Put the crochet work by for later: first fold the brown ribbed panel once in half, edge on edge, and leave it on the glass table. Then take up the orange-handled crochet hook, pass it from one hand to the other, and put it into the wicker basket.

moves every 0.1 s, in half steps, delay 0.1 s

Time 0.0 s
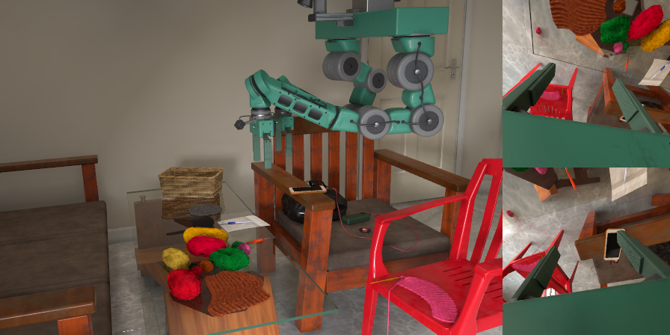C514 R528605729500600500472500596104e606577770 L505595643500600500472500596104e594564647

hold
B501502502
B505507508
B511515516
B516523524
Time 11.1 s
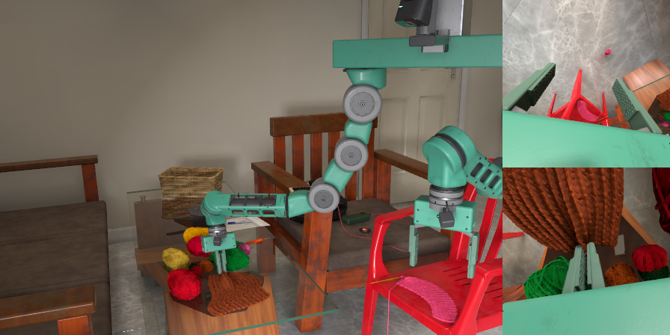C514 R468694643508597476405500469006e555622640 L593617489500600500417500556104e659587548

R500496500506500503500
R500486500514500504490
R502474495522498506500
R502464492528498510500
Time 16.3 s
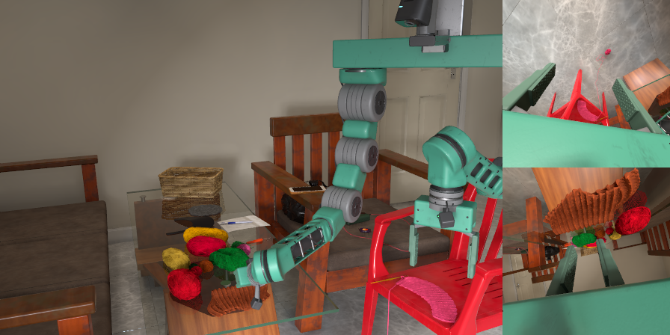C514 R489669587474559577405500468034e564620610 L593617489500600500417500556104e659587548

R510466490469500490500
R510468490472502490500
R510474492476502490500
R507478492482500492500
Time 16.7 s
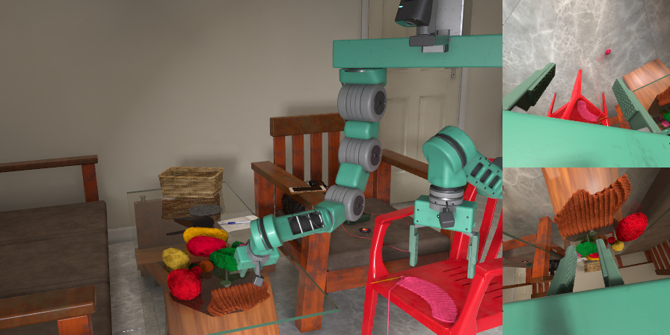C514 R491663585479575563405499468034e567621616 L594617489500600500417500556104e659587548

R506486494488500495500
R503492496492500498500
hold
R500498500
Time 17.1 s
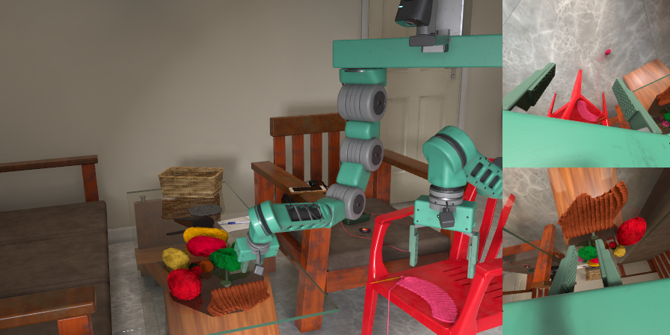C514 R492659583482582554405500468031e567620617 L594617489500600500417500556104e659587548

hold
hold
hold
B498498500
B495493499
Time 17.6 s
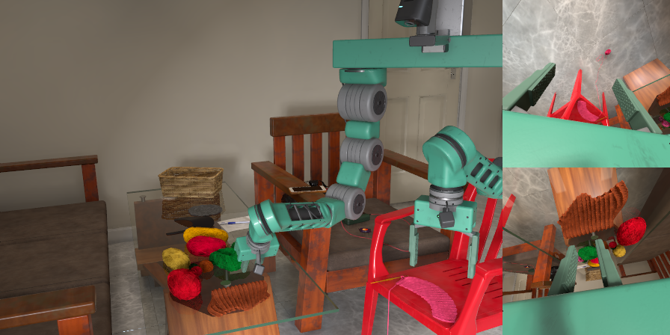C514 R492659583482582554405500468031e567620617 L593617489500600500417500556104e659587548

B491487498
B487481498
B482476498
B478473497
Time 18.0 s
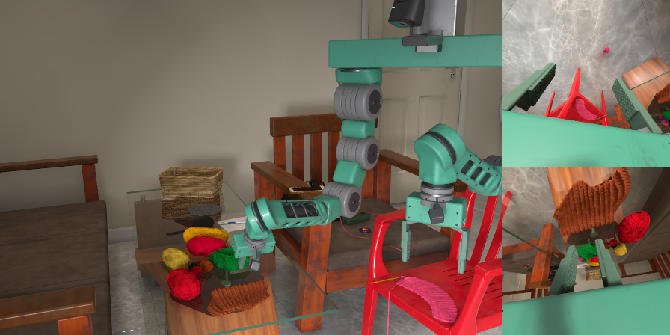C514 R489659591482582555405500469031e565620624 L590617496500600500417500556104e657587554

B474469496
B471464496
B467460495
B465456495
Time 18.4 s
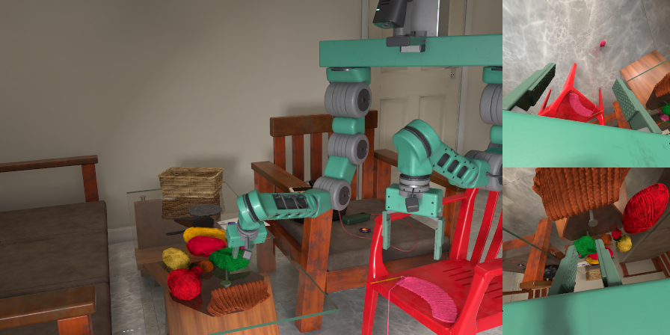C514 R484659610483582555405500470031e560620641 L584617514500600500418500557104e651587571

B463453495
B461451495
B459448494
B458447493
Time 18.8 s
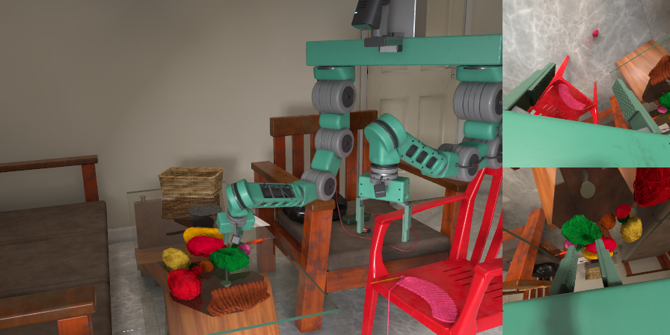C514 R476659639483582555404500471031e553620668 L574617541500600500419500559104e643587596

B457444493
B457444494
B457443494
B458444494
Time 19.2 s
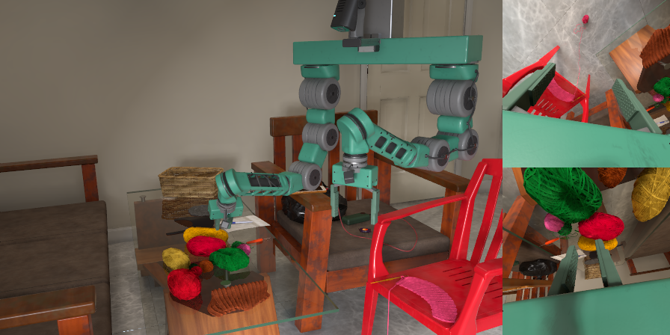C514 R467659672485582555404500473031e545620699 L563617572500600500420500560104e633587625

B458443494
B459444494
B461447494
B464449494
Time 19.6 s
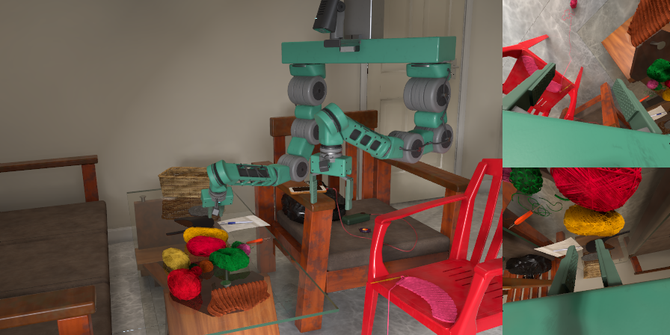C514 R458659705486582556403500475031e537620730 L552618603500600500421500562104e623587654

B465451494
B468455495
B471459496
B474463496
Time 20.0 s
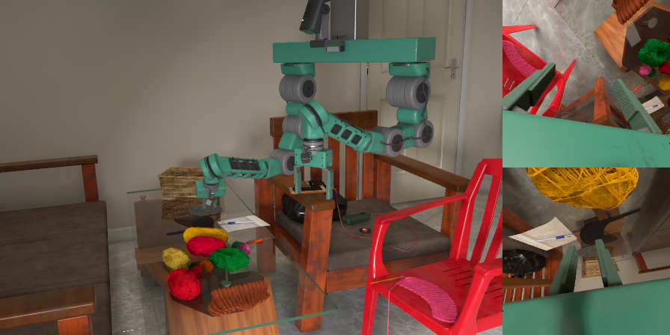C514 R451659732486582556403500477031e530620756 L543617629500600500422500563104e615587680

B477467496
B480471497
B483476497
B487482498
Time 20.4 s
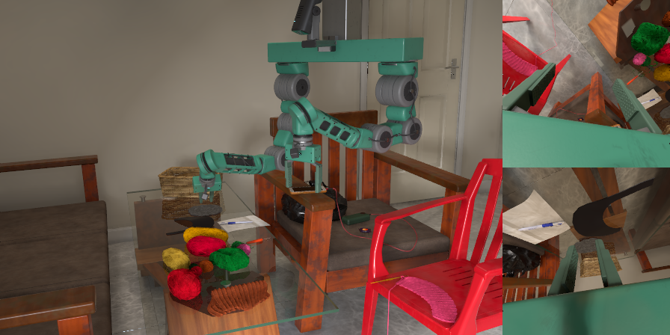C514 R446659750487582556402500478031e525620775 L538617646500600500423500564104e609587697

B491487499
hold
hold
hold
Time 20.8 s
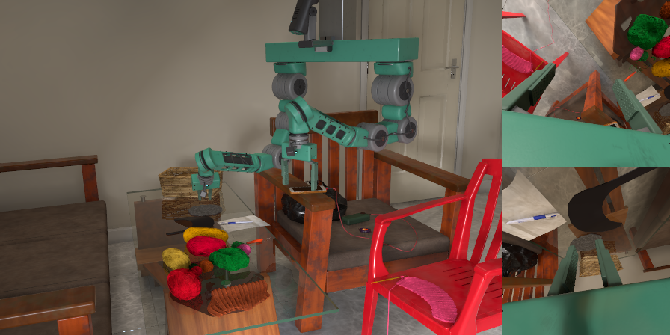C514 R445659756487582556402500478031e523620782 L536618651500600500423500564104e607587704

hold
hold
hold
hold
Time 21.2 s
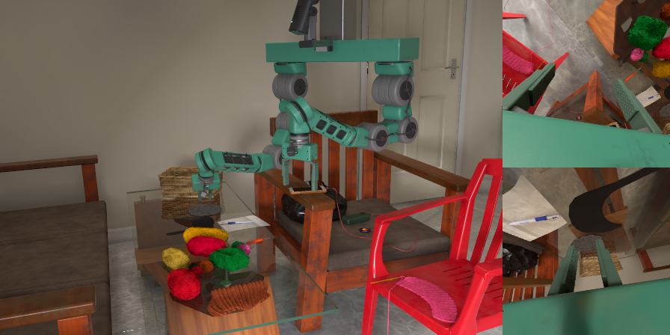C514 R445659755487582556402500478031e523620781 L536617650500600500423500564104e607587703

hold
hold
hold
R504500500496504500500 L492506511500502500496
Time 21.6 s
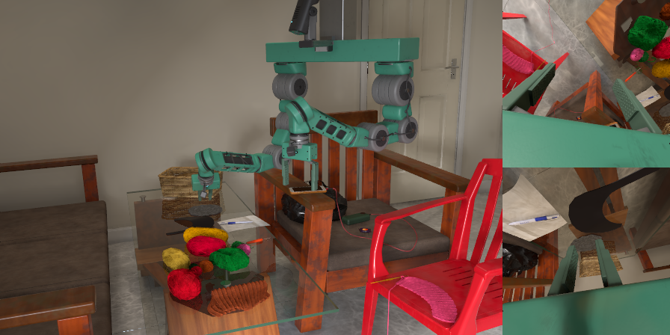C514 R445659755487582556402500478031e523620781 L536617651500600500423500564104e607587703

R510500494491508500500 L484514525500504500489e496520505
R516498491486512499500 L474524540500506500500
R522498490481514499500 L467530552500508500479
R525498488475518500500 L460536563500512500500
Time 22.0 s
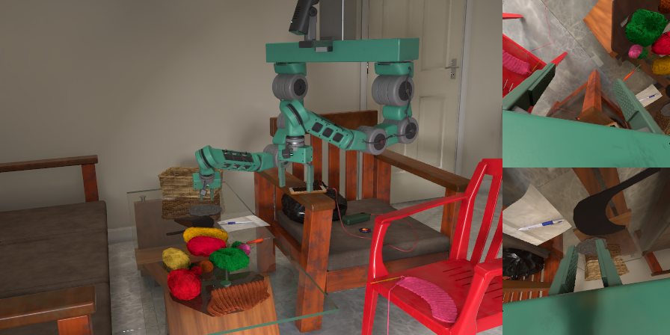C514 R447659754491586550401498485031e524620782 L532621656500600500425500567104e607590705

R531498485472522499500e511500512 L454542574500514500471e493518520
R532498484470524499500 L450546578500514500500e491516521
R531498483470524499500 L448548579500514500476
R531498483471522498500 L448546579501514502500
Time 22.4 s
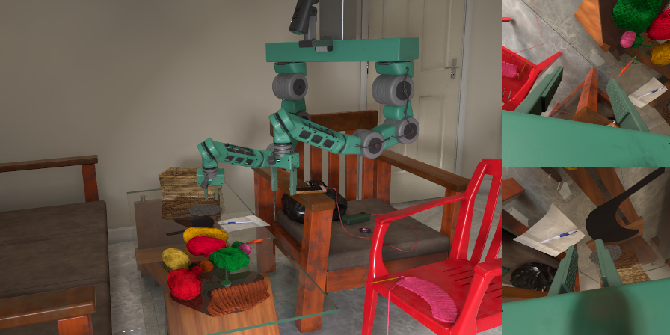C514 R454659751497595533400497501031e527619786 L522630672500600500432501574073e605594709

R531496483470522496500 L450544578501514502484
R531494481469522497500 L450544578501514502500
R531494481468520495500 L450548578500514500483
R533494482469520494500 L450548578500514500500
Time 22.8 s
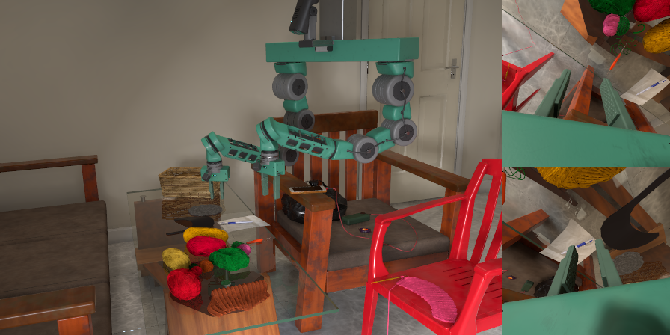C514 R460657747502599511401501517031e533619791 L512640689500600500440500580051e601599712

R533494482468520492500 L450552576501516502479
R532492480468520492500 L454560569501518502500e477508517
R532492480469520490500 L460572563501518502500
R534492479469520490500 L467582552501516502500
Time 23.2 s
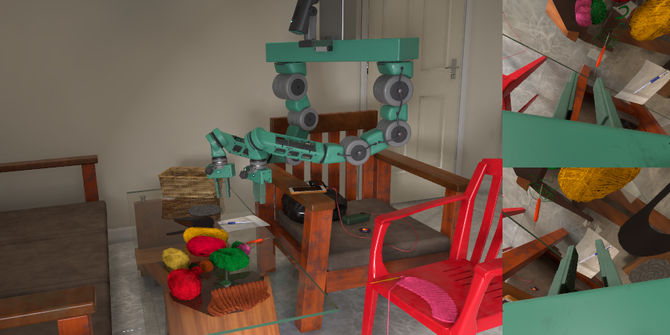C514 R466656743507599490405509529031e540620796 L503650702500600500449501586028e595602716

R533490482469518490500 L472588541500514500500
R535490481471518489500 L482594529500512500500
R531490483473518488500 L487592518501512502500
R529490482475516489500 L495584507501512502500
